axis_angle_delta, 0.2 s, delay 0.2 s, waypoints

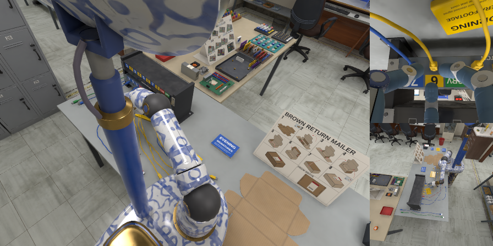R 341 567 107, 73 -7 -68, 42 83 36, 22, tips 0 -19 147, 17 10 147, -16 9 146. Base. Camera -152 -59 944, 51 39 -77, 68 -73 8

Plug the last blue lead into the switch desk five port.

position: -3.2 -5.2 2.5; rotation: 0.03 0.04 -1.00 19.1; gripper: 2.3; thumb: 0.0 0.0 0.0; index: 0.0 0.0 0.0; middle: 0.0 0.1 0.0
base: 0.0 0.0 0.0
